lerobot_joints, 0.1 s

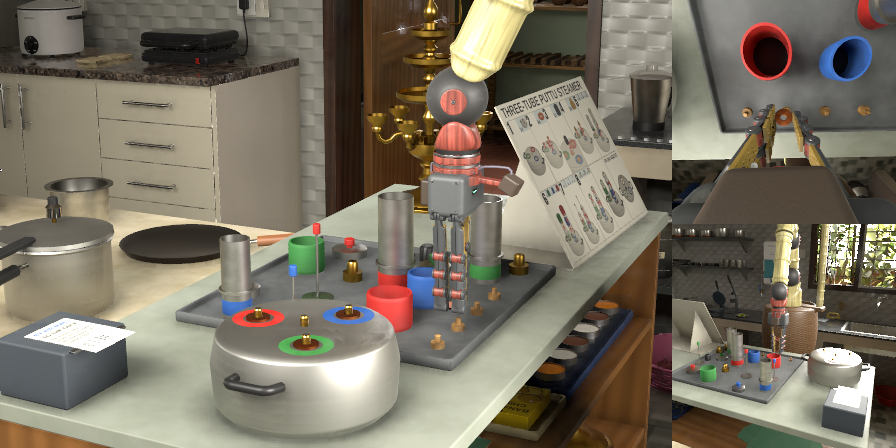R joints -18 15 39 101 0 25 13, 484 145 61, -1 0 -100, 9 -100 0, 27. Torso joints 303. Base. Camera -153 1505 571, 50 -82 -26, -85 -52 -1
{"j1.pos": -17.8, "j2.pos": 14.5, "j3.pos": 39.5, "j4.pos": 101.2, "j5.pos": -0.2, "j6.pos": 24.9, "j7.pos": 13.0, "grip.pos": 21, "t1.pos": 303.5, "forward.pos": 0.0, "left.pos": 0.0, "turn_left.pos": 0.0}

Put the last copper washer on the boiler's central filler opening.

{"j1.pos": -20.9, "j2.pos": 13.3, "j3.pos": 37.0, "j4.pos": 100.3, "j5.pos": -0.2, "j6.pos": 29.9, "j7.pos": 16.0, "grip.pos": 15, "t1.pos": 303.5, "forward.pos": 0.0, "left.pos": -0.1, "turn_left.pos": 0.0}
